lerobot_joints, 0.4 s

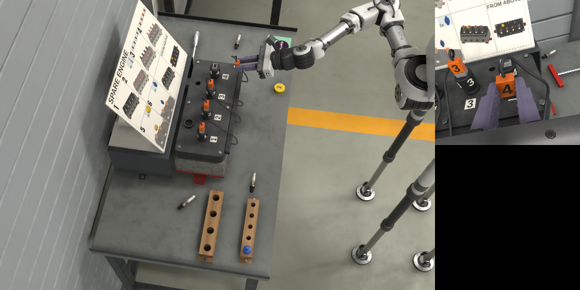R joints 81 88 -92 130 24 -52 74, 804 -102 240, 93 0 -36, 0 -100 0, 21. Torso joints 638. Base. Camera 704 1016 1681, 8 -48 -87, -99 -16 0
{"j1.pos": 80.7, "j2.pos": 88.2, "j3.pos": -92.4, "j4.pos": 129.5, "j5.pos": 23.5, "j6.pos": -51.9, "j7.pos": 73.7, "grip.pos": 19, "t1.pos": 638.3, "forward.pos": 0.0, "left.pos": 0.0, "turn_left.pos": 0.0}

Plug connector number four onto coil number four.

{"j1.pos": 72.5, "j2.pos": 84.0, "j3.pos": -92.0, "j4.pos": 117.4, "j5.pos": 14.1, "j6.pos": -47.0, "j7.pos": 74.9, "grip.pos": 0, "t1.pos": 637.8, "forward.pos": 0.1, "left.pos": 0.0, "turn_left.pos": 0.0}
